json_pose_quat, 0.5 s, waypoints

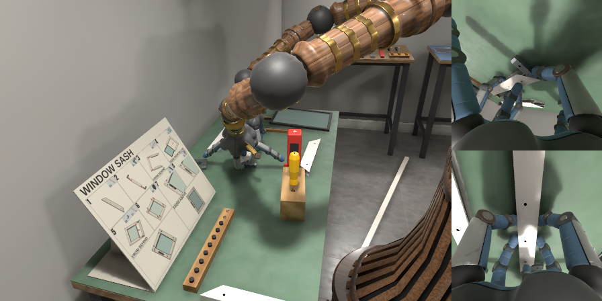R 681 84 17, 1 -2 -100, -90 44 -1, 51, tips 0 -36 177, 35 3 178, 3 35 177, -34 -2 177. L 639 207 32, 15 -45 -88, -27 84 -47, 37, tips 0 29 179, 146 0 158, 0 -28 179, -142 0 161. Base. Camera 83 1179 653, 48 -75 -46, -85 -52 -6
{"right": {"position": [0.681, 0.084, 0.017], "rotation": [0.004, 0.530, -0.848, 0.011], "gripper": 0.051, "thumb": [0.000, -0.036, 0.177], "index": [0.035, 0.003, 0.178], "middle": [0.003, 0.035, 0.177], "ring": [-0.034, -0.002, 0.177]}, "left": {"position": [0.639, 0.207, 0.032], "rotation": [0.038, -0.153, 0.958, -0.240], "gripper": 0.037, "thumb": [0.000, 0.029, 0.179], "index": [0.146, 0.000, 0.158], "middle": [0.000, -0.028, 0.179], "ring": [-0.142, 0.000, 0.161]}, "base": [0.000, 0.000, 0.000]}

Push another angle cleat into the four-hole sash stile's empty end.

{"right": {"position": [0.681, 0.085, 0.017], "rotation": [0.005, 0.531, -0.847, 0.016], "gripper": 0.036, "thumb": [0.002, -0.023, 0.172], "index": [0.016, -0.011, 0.168], "middle": [-0.011, 0.018, 0.169], "ring": [-0.019, 0.011, 0.170]}, "left": {"position": [0.621, 0.255, 0.056], "rotation": [0.024, -0.156, 0.977, -0.143], "gripper": 0.035, "thumb": [0.000, 0.028, 0.179], "ring": [-0.147, 0.000, 0.157]}}
